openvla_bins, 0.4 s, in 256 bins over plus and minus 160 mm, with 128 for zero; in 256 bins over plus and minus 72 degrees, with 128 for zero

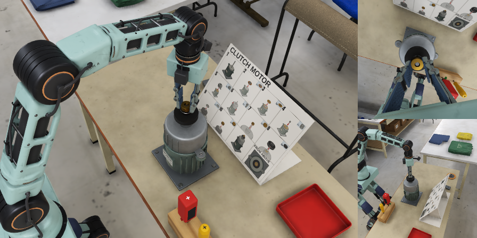R 22 -46 1071, 0 62 78, 92 31 -24, 29. Base. Camera 1130, 0 -62 -79

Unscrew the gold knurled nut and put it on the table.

127 128 128 128 75 61 35 128 128 128
